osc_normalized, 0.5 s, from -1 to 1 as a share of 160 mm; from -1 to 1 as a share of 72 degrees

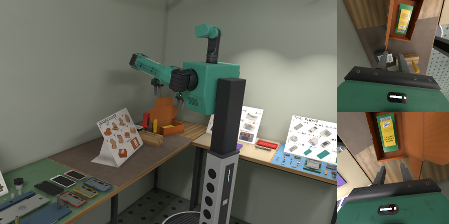R 593 -288 199, -1 20 -98, 100 1 -1, 42. L 637 -60 330, -2 0 -100, -100 0 2, 30. Base. Camera -1084 1370 801, 71 -65 -26, -66 -75 7

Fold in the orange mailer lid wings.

[0.476, -0.243, 0.164, 0.122, 0.004, 0.000, 0.34, 0.184, -0.343, -0.115, -0.005, 0.006, 0.007, 0.45, -0.001, 0.000, 0.000]
